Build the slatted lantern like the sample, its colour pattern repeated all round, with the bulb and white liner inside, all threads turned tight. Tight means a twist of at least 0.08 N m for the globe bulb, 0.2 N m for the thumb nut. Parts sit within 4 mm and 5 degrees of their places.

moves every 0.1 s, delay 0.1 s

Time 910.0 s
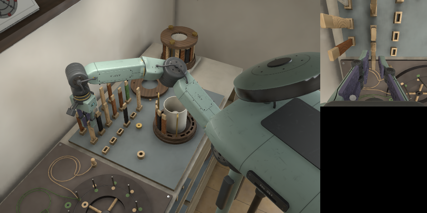C546 R426726447500600500589500454017e510684475

hold
hold
hold
hold
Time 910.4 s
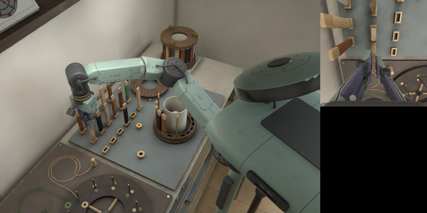C546 R426726447500600500589500454007e510683474

R500495500
R500485500
R503475499500499501500
R509469498500496501500
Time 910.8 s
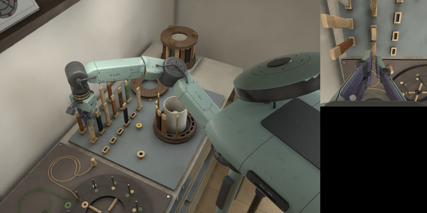C546 R426723447500600500589500454007e510683474

R520470498500488500500
R535474497500477499500
R549482496500468499500
R559488494500461500500
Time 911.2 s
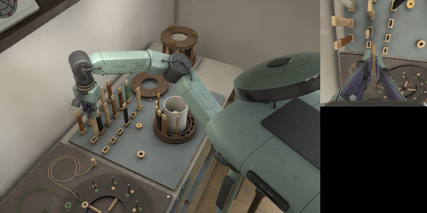C546 R433711446500600500595500469007e515678475

R563494494500459499500
R567498493500458498500
R566500494499459498500
R566500493499457498500
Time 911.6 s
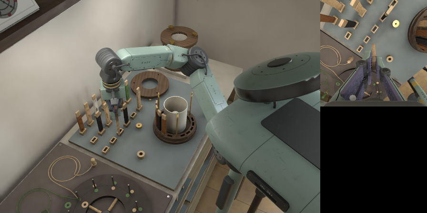C546 R458708444499600501597501524007e532679486

R565500494500458499500e538515518
R566501493500458499500e546506513
R563501494500460498500e548501508
R557500495500463498500e545502505
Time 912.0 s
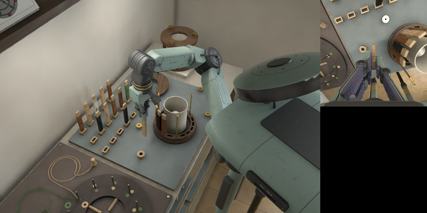C546 R485708442498600501567501574007e549685494

R545501502499472498500e541504503
R533501512499484498500e542501500
R522504519499493499500e541499497
R512509518e532500497
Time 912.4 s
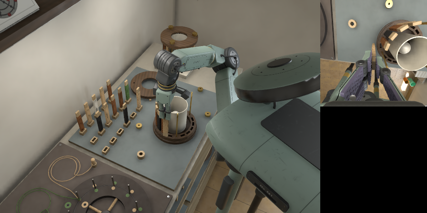C546 R505708443499600500532500595007e567686496

R505515513e518506500
R501519506e508510503
R500517502e503509503
R500509500
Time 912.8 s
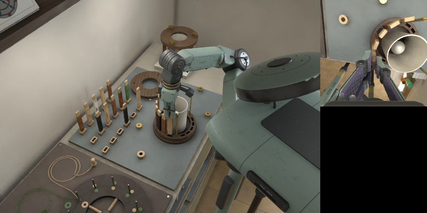C546 R508714449500600500531500595007e576688496

hold
hold
R500501500
R500503500
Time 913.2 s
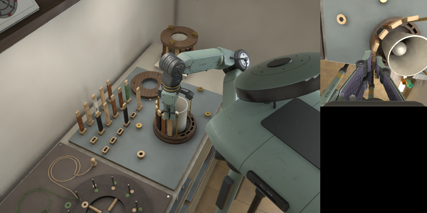C546 R508716449500600500531500595007e577689496

R500506500
R500509500
R500512500
R500514500
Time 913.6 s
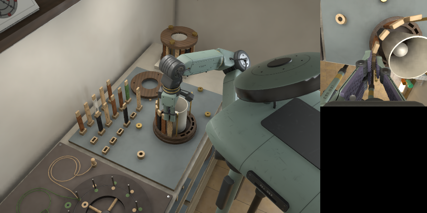C546 R508719449500600500531500595007e577690497

R500509500
R500503499
hold
hold
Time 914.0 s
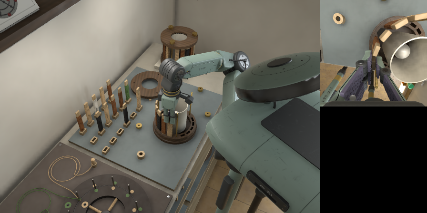C546 R508722449500600500531500595007e577692498

R500501500500500500517
hold
hold
hold
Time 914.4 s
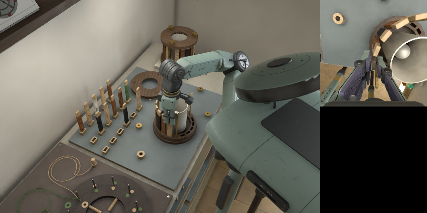C546 R508722449500600500531500595015e577692497

hold
hold
R500494500
R500484500
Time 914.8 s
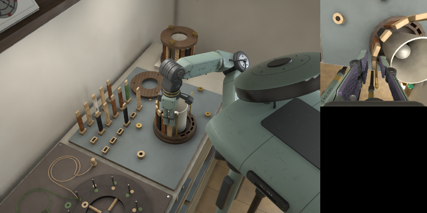C546 R508722449500600500531500595024e577692498

R499474501
R497469504e496484494
R492472511500506500500e498482492
R486482520500518499500e502482491
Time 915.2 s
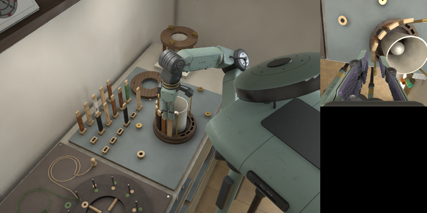C546 R507711450500600500531500595024e576688496

R477492531500532499500e504481490
R470498541500543500500e503479489
R466500547500549501500e498477488
R464501551501552501500e487487494
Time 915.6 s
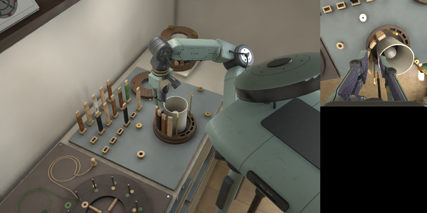C546 R497708463501600499572500570024e576680492

R463502551501552500500e478495499
R462503552501553500500e470503505
R465508548501551501500e473502504
R469515543501547501500e475507505
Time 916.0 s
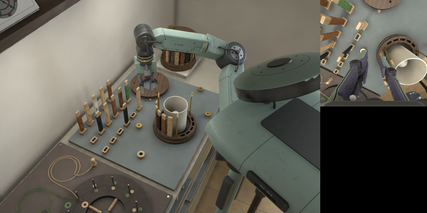C546 R482708484501600499600499504024e568677491

R476518533501538501500e480512507
R483518523501528500500e486512506
R491513512501516500500e494506503
R496507504501507501500
